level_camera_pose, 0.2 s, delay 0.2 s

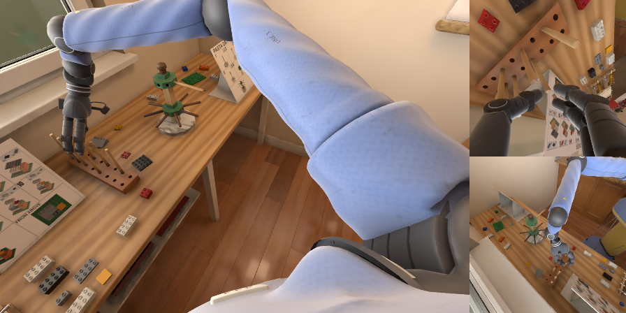R -534 512 477, -26 83 -49, 36 -39 -85, 18, tips 0 -21 176, 15 20 178, -15 19 178. Base. Camera 688, 0 76 65, 100 0 0
R367628369474583451536461415018t500500500i500500500m500500500 B500500500

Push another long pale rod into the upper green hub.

R366630370474583451536461415018i500501500
